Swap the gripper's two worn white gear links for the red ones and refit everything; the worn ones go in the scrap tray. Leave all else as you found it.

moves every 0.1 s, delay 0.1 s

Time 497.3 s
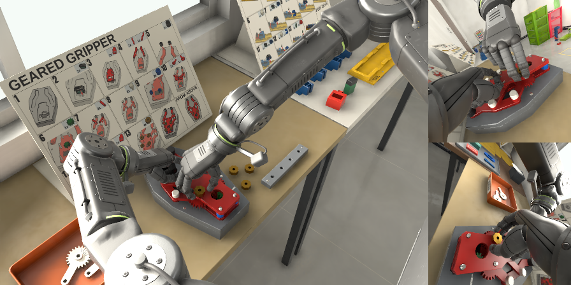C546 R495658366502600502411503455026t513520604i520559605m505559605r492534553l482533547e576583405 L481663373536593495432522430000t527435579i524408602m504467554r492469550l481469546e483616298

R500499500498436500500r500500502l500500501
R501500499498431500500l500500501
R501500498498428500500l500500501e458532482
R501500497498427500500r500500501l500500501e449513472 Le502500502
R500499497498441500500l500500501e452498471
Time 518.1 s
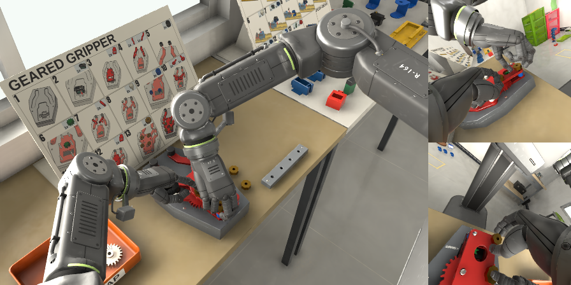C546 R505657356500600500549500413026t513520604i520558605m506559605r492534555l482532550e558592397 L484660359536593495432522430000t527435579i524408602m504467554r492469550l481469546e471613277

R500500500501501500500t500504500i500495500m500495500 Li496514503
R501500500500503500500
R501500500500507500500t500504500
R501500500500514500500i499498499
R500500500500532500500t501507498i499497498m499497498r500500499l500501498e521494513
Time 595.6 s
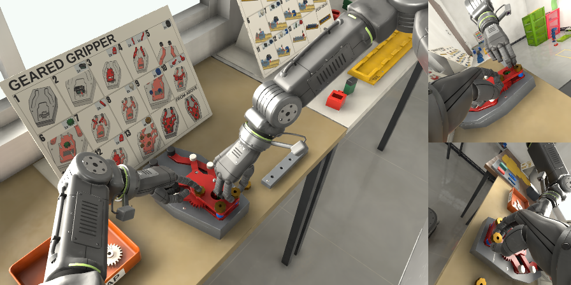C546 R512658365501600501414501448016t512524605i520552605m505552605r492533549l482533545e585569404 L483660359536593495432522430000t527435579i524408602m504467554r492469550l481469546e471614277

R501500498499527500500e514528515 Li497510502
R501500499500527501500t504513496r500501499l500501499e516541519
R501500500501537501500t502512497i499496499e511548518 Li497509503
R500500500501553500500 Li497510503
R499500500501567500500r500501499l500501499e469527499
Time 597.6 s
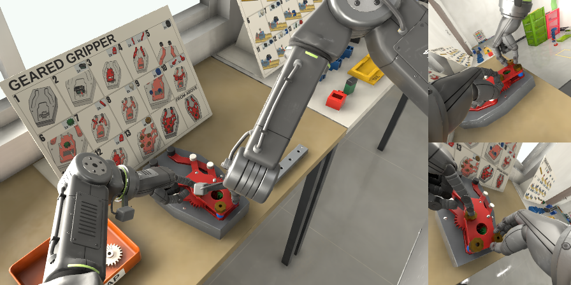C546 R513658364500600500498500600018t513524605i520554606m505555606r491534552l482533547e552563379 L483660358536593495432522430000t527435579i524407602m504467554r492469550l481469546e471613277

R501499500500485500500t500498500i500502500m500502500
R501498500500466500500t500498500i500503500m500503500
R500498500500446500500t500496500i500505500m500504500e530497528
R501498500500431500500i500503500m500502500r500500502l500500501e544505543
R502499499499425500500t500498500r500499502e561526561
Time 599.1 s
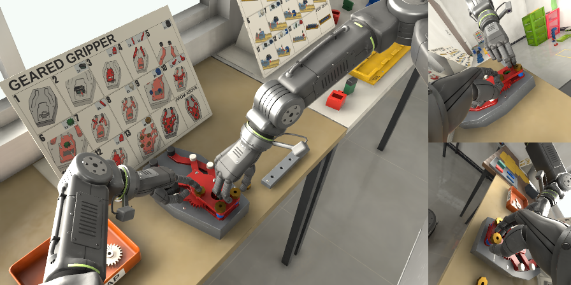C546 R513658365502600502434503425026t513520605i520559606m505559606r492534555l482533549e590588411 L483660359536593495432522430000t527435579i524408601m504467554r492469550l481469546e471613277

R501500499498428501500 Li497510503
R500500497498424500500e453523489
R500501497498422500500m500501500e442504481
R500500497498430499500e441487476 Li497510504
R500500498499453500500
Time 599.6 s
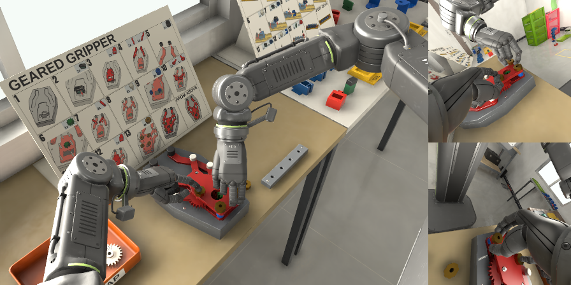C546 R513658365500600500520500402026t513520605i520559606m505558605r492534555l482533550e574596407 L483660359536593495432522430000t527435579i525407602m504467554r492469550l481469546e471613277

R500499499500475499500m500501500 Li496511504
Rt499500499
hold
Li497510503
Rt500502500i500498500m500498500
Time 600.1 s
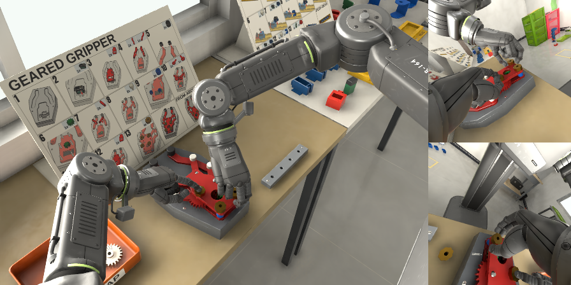C546 R513658364501600500541500409026t513520604i520559606m505559605r492534555l482533550e568594404 L483660358536593495432522430000t527435579i524408602m504467554r492469550l481469546e471613277

R500500500500501500500t500504500i500494500m500495500
R500500500500503500500t500504500m500495500
R500500500500507501500t500501500i500499500m500499500
R501500500500511501500t500505499i500498499m500498499e506497503 Li497509502
R501500500501528501500t500510497i500496498m500496498r500500497l501501498
R501500500501549500500t501512497i500495498m500495498e533491513 Li497510502
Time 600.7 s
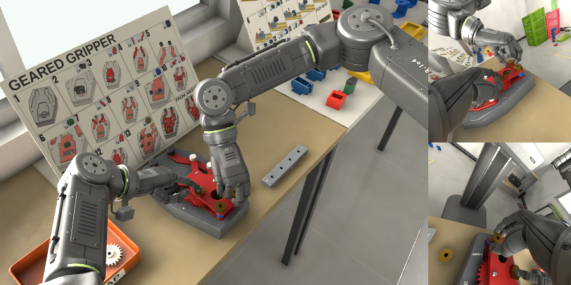C546 R513658365500600500533500406018t513524604i520554605m505554605r492534555l482533549e571593405 L483660358536593495432522430000t527435579i524407602m504467554r492469550l481469546e471613277

R501500500500566500500t501510497
R501500500499574501500t502510497i499495499r500500498l500500498e547478512
R501499500499571501500m500495499r500500498e541473507 Li497511503
R500499499499564501500r500500498l500500498 Li497512503
R499500499499557501500
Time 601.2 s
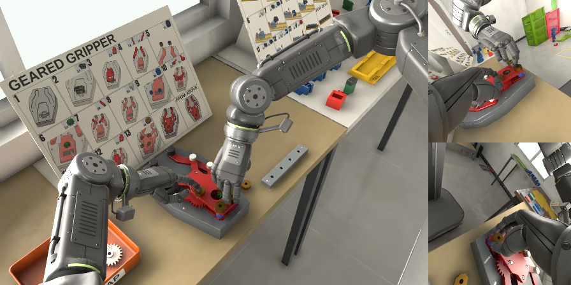C546 R513658365501600502448502414015t513526603i520553605m506555605r492534551l482533546e587584409 L484660358536593495432522430000t527435579i523408601m504467554r492469550l481469546e471614277

R499500499499547501500m499494498r500500498l500501498e489438476 Li498512504
R501499499499537501500t500508498i499497499e485449476 Li498509503
R502500498499530501500r500501498l500501498 Li498509503
R501500498499527500500m500497499 Li499508503
R500500499499527501500r500501499l500501499
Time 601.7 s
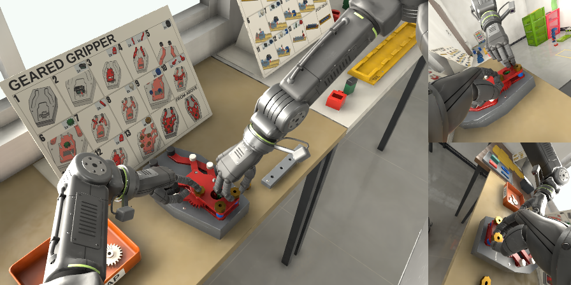C546 R513658364501600501409501458013t512527603i520552604m505553605r492535548l482535543e585570404 L483660358536593495432522430000t527435579i524408602m504467554r492469550l481469546e471613277

R500500500500530501500e508529513
R500500500500543500500
R500500501501558500500t503510497r500501499e482526504
R499500501500571500500
R500500500501577501500e444507483 Li497508503
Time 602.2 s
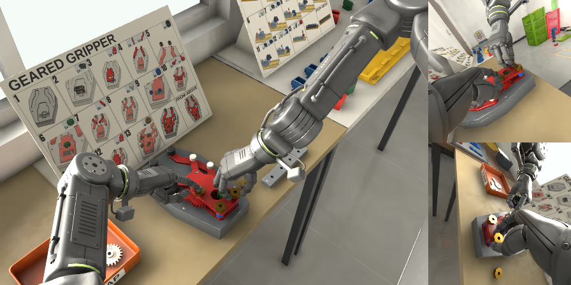C546 R513658364502600500401502512015t513526604i520553605m505554605r492536547l482535543e583580408 L483660358536593495432522430000t527435579i525407602m504467554r492469550l481469546e471613277

R500500499501578501500e429480462
R500500499502578500500e424457443
R501500500502578500500e427446425 Li497509502
R501500500503575499500e439450421
R501500500503555500500e459466439
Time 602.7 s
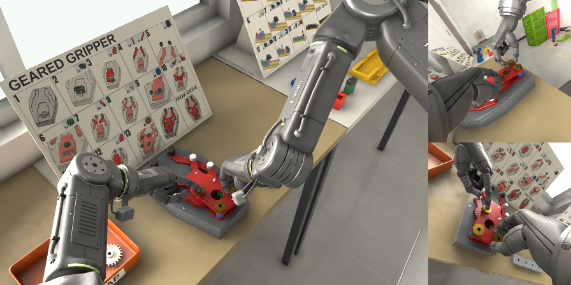C546 R512658364500600498463502593015t513526604i520552605m505554605r492536547l482535543e557567387 L483660358536593495432522430000t527435579i524407602m504467554r492469550l481469546e471613277

R501499500502532500500
R501499500501513500500
Rt500508498i499496499
Rt500507498m500496498 Li497511503
R501500500i499496499
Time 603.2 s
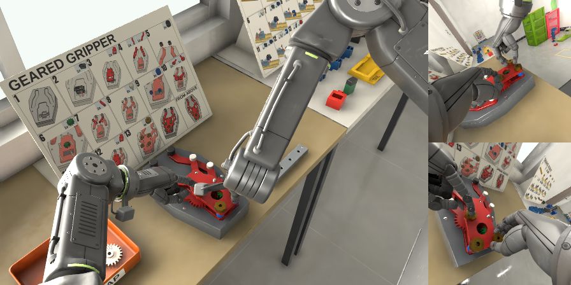C546 R512658364500600500500500600015t513526604i520553605m505554605r492536547l482535543e552562378 L483660358536593495432522430000t527435579i524407601m504467554r492469550l481469546e471613277

R501500500500499500500t500504499i500498499m500498499 Li497511504
R501500500500498500500t500501500i500499500m500500501
R501499500500495500500t500499500i500501500m500501500
R501499500500491500500t500497500i500503500m500503500
R501498501500478500500t500496500i500504500m500503500
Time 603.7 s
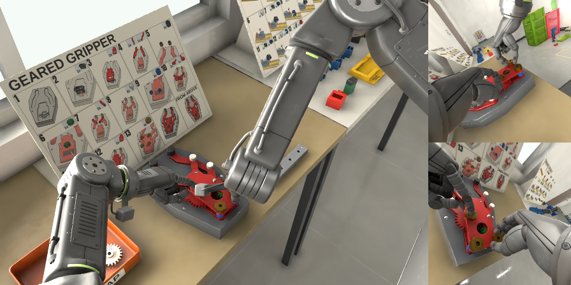C546 R512658364500600501496499600017t514525604i520554605m505555605r492536547l482535543e552562378 L483660358536593495432522430000t527435579i524407602m504467554r492469550l481469546e471613277

R501498501500457500500m500503500e523498522
R501498500500439500500t500498500e536500535
R502498499499428500500e553517556 Li498511503
R502499498499424500500e568539570
R502499499499422500500r500500501e580555572 Li498511503
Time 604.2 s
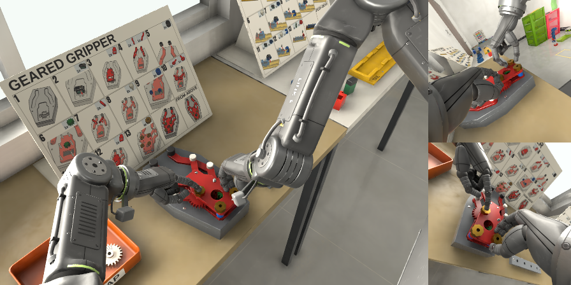C546 R513657364502600500427501569023t514522604i520557605m505558605r492536547l482535543e567565393 L483660358536593495432522430000t527435579i524407602m504467554r492469550l481469546e471613277

R501499501500422501500t499499500i500501500l500500502e579561559 Li498511503
R501499502500422502500r500498505l500498504e568546539
R501499502500427503500r500499503l500499503 Li497511503
R500498501499438503500e519493502
R497497501499449503500m501500500r500499503l500499502e507497501
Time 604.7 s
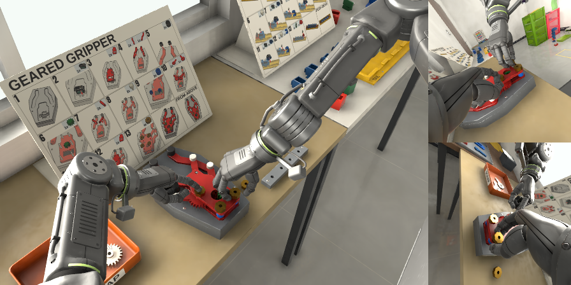C546 R514658364503600502406503466025t513521604i520558605m505559605r492535551l482534546e589578408 L483660359536593495432522430000t527435579i525408602m504467554r492469550l481469546e471614277

R496497501499455502500
R497498501499451502500r500500502
R499500500498444501500i500501500r500500501l500500501
R500500499498436500500r500500502l501500501
R501500498498429500500e466538497
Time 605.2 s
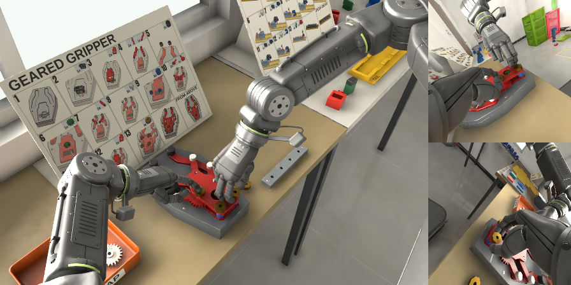C546 R513657365501600502453502412024t513521604i520559605m505557605r492534554l482533549e588589411 L483660359536593495432522430000t527435579i525408602m504467554r492469550l481469546e471613277

R501501497498425500500t500499501l500500501e453525489
R500501497498422500500m500501501l500500501e441509480
R500501498498434500500e446497478 Li496510503
R499500498499457499500
R500500499m500501500 Li497509503
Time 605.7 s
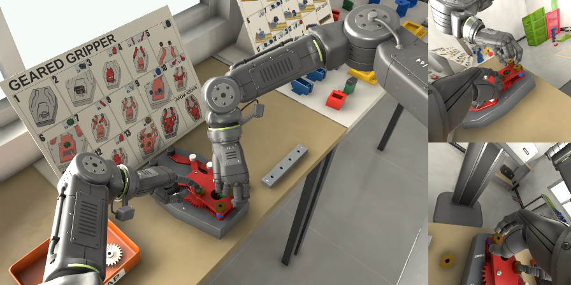C546 R513658365500600499535500406026t513520605i520559605m505558605r492534555l482533550e570594405 L483660358536593495432522430000t527435579i524408602m504467554r492469550l481469546e471614277

hold
hold
hold
R500500500501501500500t500504500i500499501m500497500
R500500500500503500500t500505500i500496501m500495500
R501500500500507500500m500495500
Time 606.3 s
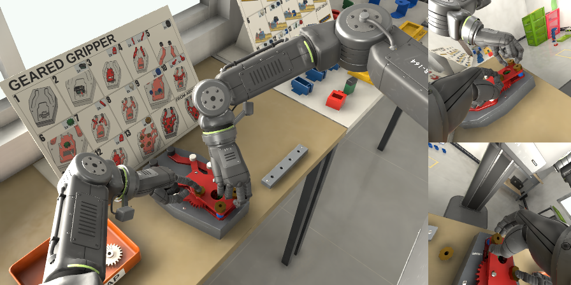C546 R513658365500600500540500408024t513521605i520558605m505557605r492534555l482533550e568593404 L483660358536593495432522430000t527435579i524408602m504467554r492469550l481469546e471614277

R501500499500514500500t500503499i500498499m500499499
R501500499500533500500t500508498i499497499m500498499r500500499l500500499e523495510
R501500500501553501500t501512496i499495498m500496498r500500497l500500498
R501500500500568501500t502513497m500495499e546484515
R501499500500573501500l501500498
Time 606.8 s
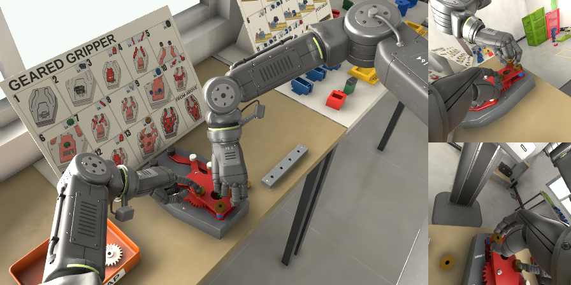C546 R512658365500600502502502400017t511525604i520554605m506554604r492534553l482533548e578591408 L483660358536593495432522430000t527435579i525407602m504467554r492469550l481469546e471614277

R501499500499570501500t503511497r500500498l501501498
R500500499499563501500m499494498r500500498e522462497
R500500499498556502500m499495498r500500498l500500498 Li497509502
R500499499499545502500e488440475
R502499498498536501500r500500498l500500498e487454478
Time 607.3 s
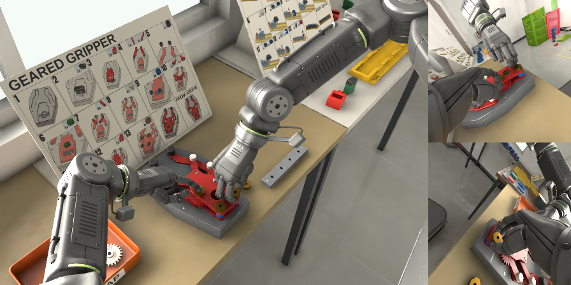C546 R512658365500600502419501442016t512525604i520554604m505553604r492534550l482533545e586574406 L483660359536593495432522430000t527435579i524408602m504467554r492469550l481469546e471614277

R502499498499529500500 Li497509503
R501499498499527500500 Li497510503
R500499499500527500500r499501499l500501499 Li497510503
R500500499500534501500e506531513
R500500499500548500500 Li497510503
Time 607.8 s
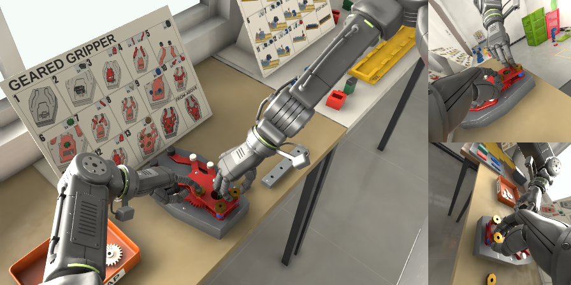C546 R513658365501600501402501478016t511526604i520554605m505554605r491534548l482535543e588575407 L483660359536593495432522430000t527435579i524408602m504467554r492469550l481469546e471614277

R500500499500563501500m500495498r500501499l500501499e477525502 Li497510503
R499499500500573501500
R499500499501577501500e438498477
R499500499501578501500e426473457 Li497511503
R500499499502578500500t502509498i499497500m500497500r500501499e423453437 Li498509503
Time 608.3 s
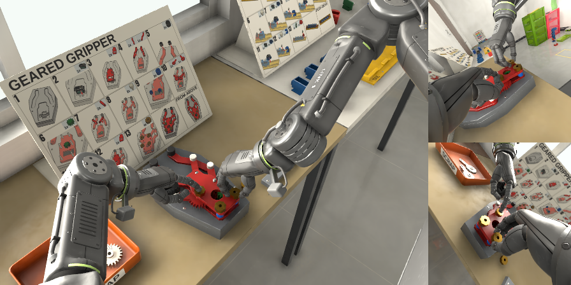C546 R513658364501600498418502557011t512528603i520552604m505552603r492535547l482535543e572578402 L483660359536593495432522430000t527435579i524408602m504467554r492469550l481469546e471613277

R500499500503579499500e430446423
R501499500503570499500i500498500e445454424
R501499500502548500500m500496498
R501499500502526500500t501506498m500497499
Rt502499501i500502501m500500501r500500501l500499501
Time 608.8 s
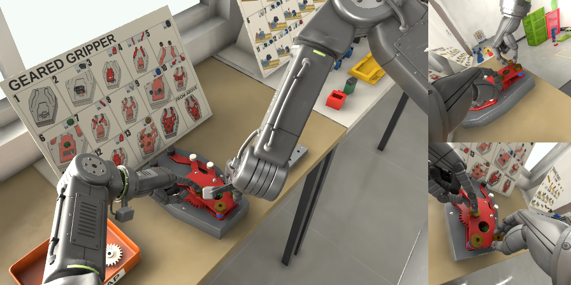C546 R512658364499600500497500600010t511529604i520551605m505552604r492536547l482536543e553563379 L483660358536593495432522430000t527435579i524407602m504467554r492469550l481469546e471614277

Rr500499504l500498503
Rt502500500r500498505l500498504
R501500500r500499502l500499501 Li497510503
R501500500500499500500t500501500m500500499r500500499l500500499
R501500500500497500500t500501500m500500499
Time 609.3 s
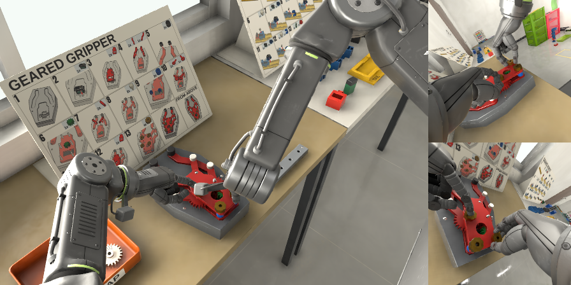C546 R513658364500600501500499600016t512525605i520554606m505553606r492535550l482533545e552563378 L483660358536593495432522430000t527435579i524407602m504467554r492469550l481469546e471614277

R500499500500493500500t499500500i500501500m500501500e502497500
R500499500500489500500t500499500i500502500m500502501r500500499l500501499
R500498500500472500500t500498499i500502499m500502500
R501498501500452500500t500496500i500504500m500504500r500501499e526498526
R501498500499434499500t501495499i500503500m500504499r500500502l501499503e541505542 Li497511503
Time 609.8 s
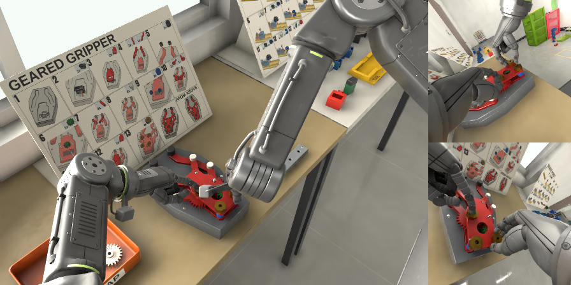C546 R512657365500600501482499598021t512523605i520556605m505556606r492535548l482534544e555561380 L483660358536593495432522430000t527435579i524407602m504467554r492469550l481469546e471613277

R502499499499426499500t501497500r500500502l500499503e557524562
R502499498499423500500t501499500m501501500r500499505e572545572
R502499499500422501500r500499504l500500501e580559569
R502499501500422502500t500501500r500499504l500500501e579560555
R502499503500423502500r500500502l500500501e562538533
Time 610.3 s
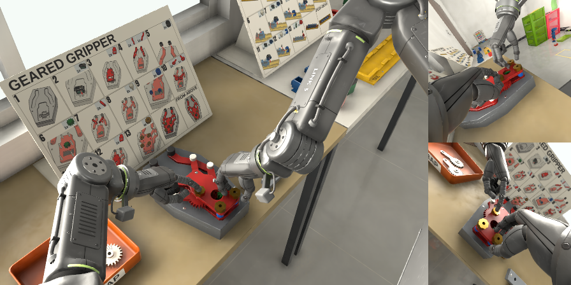C546 R513657364503600500407502536027t512519605i520559605m506559605r492534553l482533547e581576405 L483660359536593495432522430000t527435579i524408602m504467554r492469550l481469546e471613277

R501499502499431502500l500500501
R499498502499441503500r500500501l500500501e513491500
R496497501498451503500l501499502e506502502 Li498508503
R496498502499454502500m500499500e504524507
R498499501499450501500e500542510
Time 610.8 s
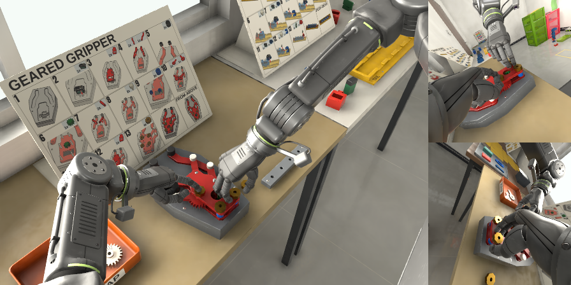C546 R513657365502600502413502451027t512520605i520559605m506559605r492534556l482533549e590580409 L483660358536593495432522430000t527435579i524408602m504467554r492469550l481469546e471614277

R500499500499442501500l500500501
R501500499498434500500e474542501 Li497509503
R500500498498428500500
R500501497498424500500e447522486
R500501497498423500500e440503478 Li497508502
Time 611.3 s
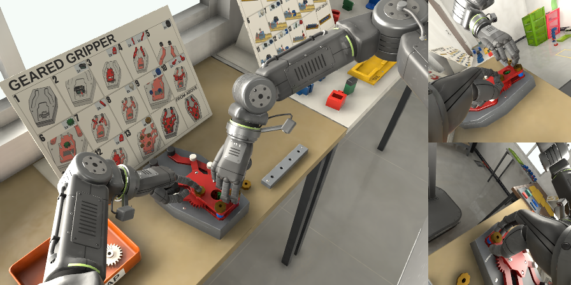C546 R513658365500600502489502401026t512520605i520559605m506558605r492534556l482533550e580595409 L483660359536593495432522430000t527435579i525408602m504467554r492469550l481469546e471613277

R500500498498441500500
R500499499499464499500e469492485
hold
R501500500
R500500500501499500500
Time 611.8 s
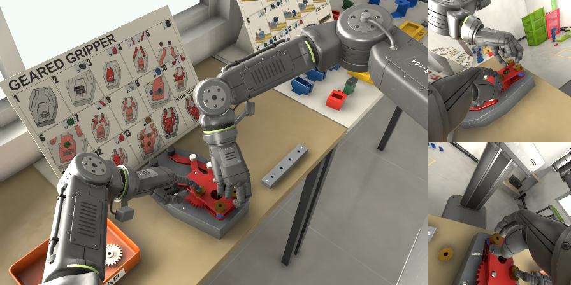C546 R513658365500600499540499409026t512520605i520559605m506558605r492534556l482533550e568593404 L483660358536593495432522430000t527435579i524407602m504467554r492469550l481469546e471613277

Li497509503
hold
Rt500503500i500497500m500497500
R501500499500502500500t500505500i500495500m500495500 Li497510503
R501500499500504500500t500505500i499495500
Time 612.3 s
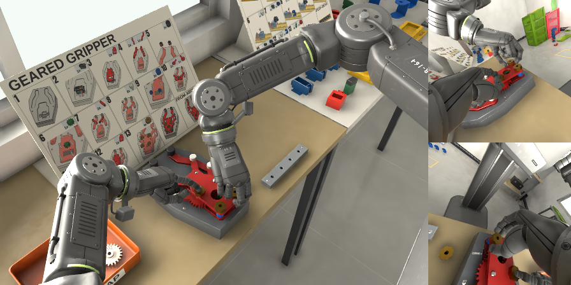C546 R512658365500600500541500409021t512522605i520556605m506556606r492534556l482533550e568593404 L483660358536593495432522430000t527435579i524407602m504467554r492469550l481469546e471613277

R501500500500507500500t500505499i499497499m500498499r500500499
R501500500500513500500t501509497i499496498m500496498r500500498l500500498
R501500500501532500500t502513496i499495498m499494497r500500497l501500498e523495510
R501499500501553500500t502512497l501500498
R501499500500568501500r500500498l501500498e547483515
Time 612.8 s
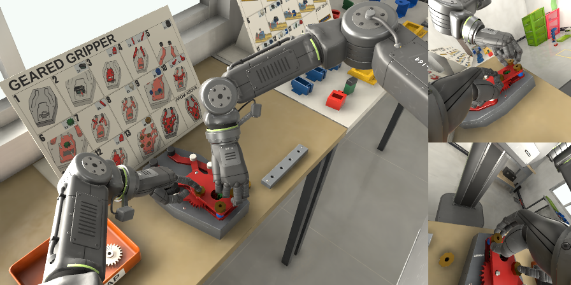C546 R513658365501600502502502400016t512525604i519553604m505554605r492534553l483533548e574592407 L483660359536593495432522430000t527435579i524407602m504467554r492469550l481469546e471613277

R501499500499574501500r500500498
R501499500499570501500r500500498l500500498
R500499499499563501500e522463497
R499499499499556502500m500495499r500500498l500500498 Li498510503
R500499499499545502500e488439475
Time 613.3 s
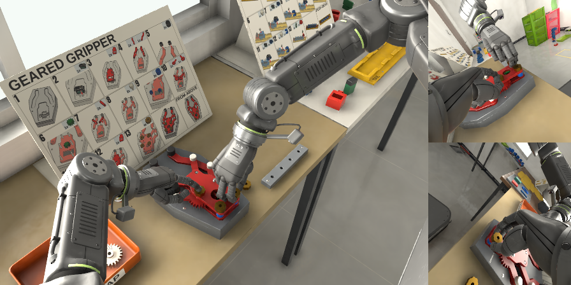C546 R513658365501600502427502432016t513525604i520553604m505554605r492534550l482533545e587579408 L483660358536593495432522430000t527435579i524408602m504467554r492469550l481469546e471614277

R501499498499536501500r500500498l500501498e487453478
R502499497498529500500t501509497i500496499m500496498r500501498 Li498510503
R501499497499527500500i500496499m500497499
R500499499500527501500l500501499
R500499499500533501500r499501499e507531514
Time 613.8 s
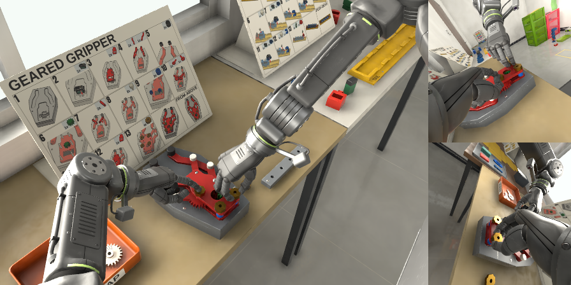C546 R513658365501600500404501473011t512528603i520552604m505551605r492535548l482534543e587573406 L483660359536593495432522430000t527435579i525408602m504467554r492469550l481469546e471614277

R500499499501548501500
R500499500500563501500t503509498l500501500e476524501
R499499500501573501500t502508498r500501499 Li498508503
R499499500501577501500e438496475
R499499499501578501500t500505499i499497500m500498499e427473456
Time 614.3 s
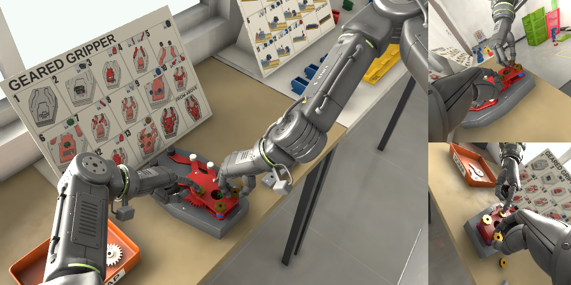C546 R513658364501600499412502548008t512529603i520551604m505550604r491536547l482535543e578581406 L483660358536593495432522430000t527435579i524408602m504467554r492469550l481469546e471613277

R499499499502579501500t500503499i499499500m500499500e424453437 Li498507502
R500499500503579500500t501502499r500500501e430447423
R501499501503570500500t502502500i500501501m501500500r500499502l500499501e445455425
R501498500502548500500t503502500i500501501r500499503l500499502
R501499500t503502500r500499503l500499503e483487471
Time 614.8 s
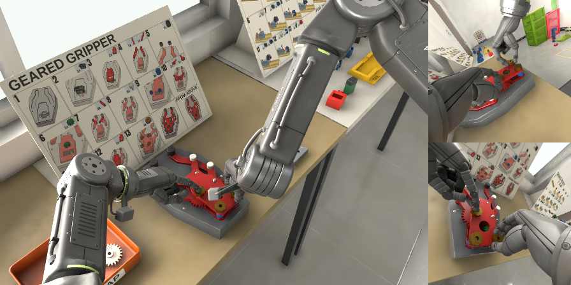C546 R513658364499600500495500600014t511526604i520553606m505552605r491535549l482534544e554563380 L483660358536593495432522430000t527435579i524407602m504467554r492469550l481469546e471614277

R501499500501510499500r500499503
Rt503502500m500499500r500499503l500499502
Li498509502
Rl501500502
Rt502503499i499499499r500500501
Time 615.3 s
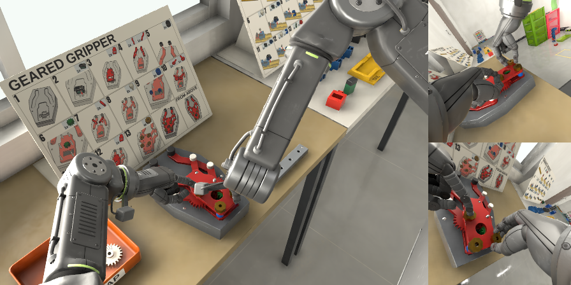C546 R513658365500600501500499600017t511524605i520554606m505553605r492534553l482534548e552562377 L483660358536593495432522430000t527435579i524407601m504467554r492469550l481469546e471613277

R500500499500499500500t501501500i500499500m500499500l500500499 Li497509503
R500500500500497500500t500499500i501500500m500501500r500500499 Li497510503
R500499500500494500500t500499500i500501500r500500499
R500499500500489500500t500498500i500502500m500502500
R500498500500472500500t500497500i500503500m500503500
R501498500499451500500t500496500i500505500m500505500l500500501e527499527 Li497511504
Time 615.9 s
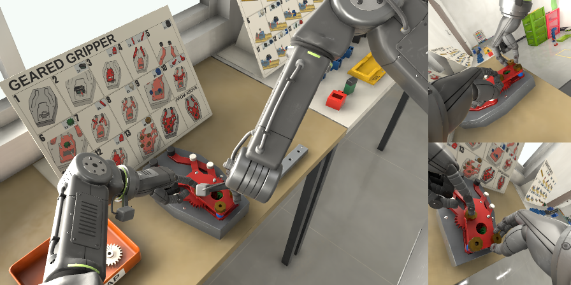C546 R512658365500600501492499600021t511522605i521556606m505555606r492534552l482533546e553561378 L483660358536593495432522430000t527435579i524407601m504467554r492469550l481469546e471613277

R501498499499434500500t501497500i499503500r500500502e541506543
R502498499499426500500t502499500m500502500l500500501e558525563 Li497511504
R502499499499423500500l500500501e571545571
R502499499500423501500t501501500i500499500r500500502l500500501e579561569
R502499501500422501500l501500501e578561555
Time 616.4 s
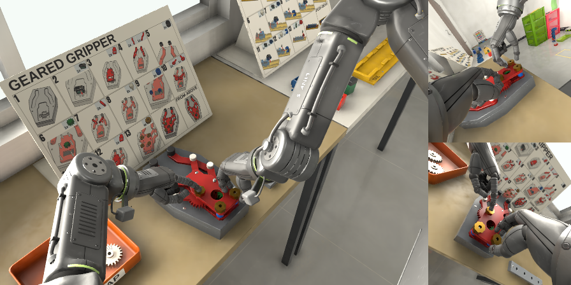C546 R512657364502600499417502555028t512519605i520559606m505559606r492534554l481533548e575571401 L483660358536593495432522430000t527435579i524407602m504467554r492469550l481469546e471613277

R502500502500423502500l501500501e561538533
R501499503499430502500 Li497510503
R499498502498441503500l500500501e514491500
R497497502498450503500
R496498502499453503500m500499499 Li497509502
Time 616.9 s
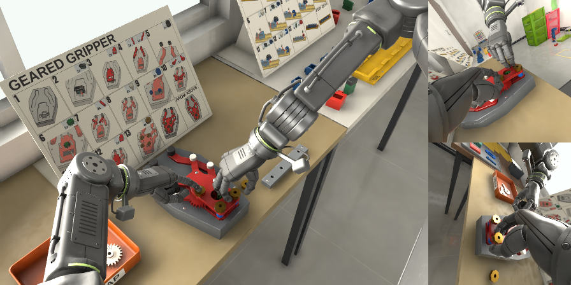C546 R513657364502600501410503456026t512520605i520558606m505559606r492534555l482533549e589577408 L483660358536593495432522430000t527435579i524408602m504467554r492469550l481469546e471613277

R497498501499448502500
R499500499499441501500
R500500498498433500500e475543502
R500500498498427500500
R500501498498424500500m500501501e448522486
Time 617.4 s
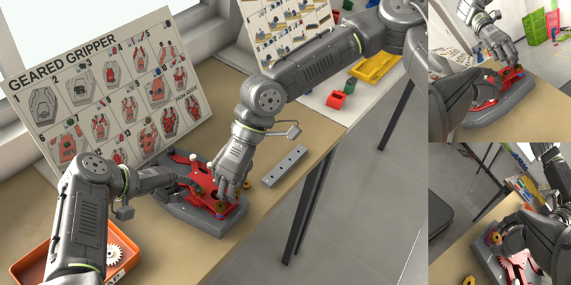C546 R513657365501600502461502408026t512520605i520558606m505558605r492534555l482533550e584592410 L483660359536593495432522430000t527435579i524408602m504467554r492469550l481469546e471613277

R500501498498425500500e441503478
R500500498499443499500
Li497510503
hold
R501500500501496500500
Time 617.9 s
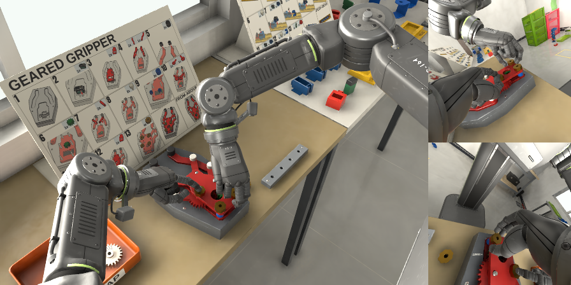C546 R512658364500600500539500408026t512520605i520558606m505559606r492534555l482533550e568593404 L483660358536593495432522430000t527435579i524407601m504467554r492469550l481469546e471613277

hold
Li497510504
hold
hold
Li497509503
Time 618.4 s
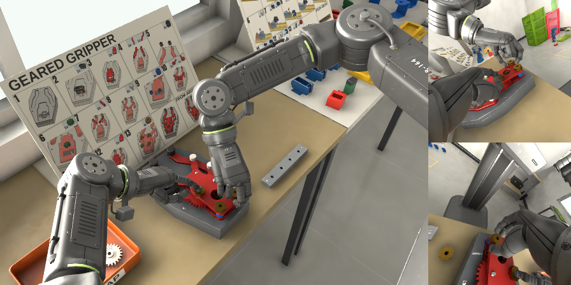C546 R513658365500600500540500409026t512520605i520558606m505559606r492534555l482533550e568593404 L483660358536593495432522430000t527435579i524407602m504467554r492469550l481469546e471613277

hold
Rt500505500i500495500m500496500
R500500499500502500500t500504499i500497499m500498499e499497499
R500500500500504500500t501509498i499495499m500496499r500500499l500500499
R500499500500507500500t500502500i500498500m500499500r500500501l500500501
R501499500500515500500t500505499i500496500m500498500r500500499l501500500 Li497508502
R501499500500534500500t501508498i499494499m500496499r500500497l501500498e525496511
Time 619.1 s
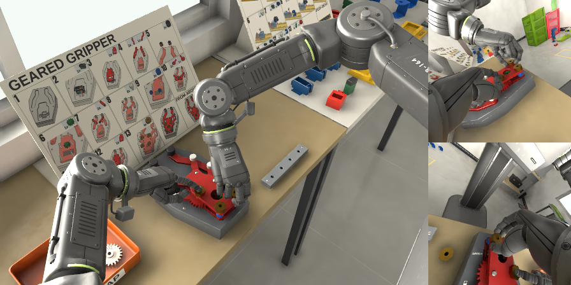C546 R512658365500600500536500407019t512524605i520555606m505556605r492534555l482533550e569592404 L483660358536593495432522430000t527435579i524407602m504467554r492469550l481469546e471614277

R501500500500554500500t501509497i499495498r500500497 Li497509502
R500500500500569501500t501509498i499494498m500496499r500500498e548483515 Li497510502
R500500500500574501500t501510497r500500498l500500498
R500499500499570501500t502511497i499493498m500495498r500500498e536471504 Li497510503
R500499499499563501500r500500498l500500498
